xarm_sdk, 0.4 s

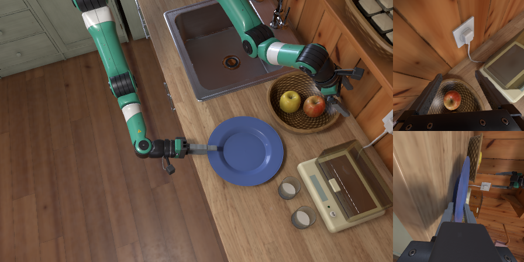R 477 32 938, 27 94 -23, 6 22 97, 24. L 533 456 1118, 25 59 -77, 82 -55 -15, 80. Base. Camera 880 -99 1940, -44 9 -89, 31 95 -6
right.set_servo_cartesian([477.4, 32.0, 938.0, 103.0, 0.0, 164.1])
right.set_gripper_position(252)
left.set_servo_cartesian([532.6, 455.5, 1118.1, -168.9, -38.5, 49.4])
left.set_gripper_position(850)
base.move(0.0, 0.0, 0.0)

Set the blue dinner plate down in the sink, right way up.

right.set_servo_cartesian([479.4, 37.3, 937.9, 103.1, 0.0, 164.0])
left.set_servo_cartesian([532.5, 455.7, 1118.1, -169.0, -38.5, 49.4])
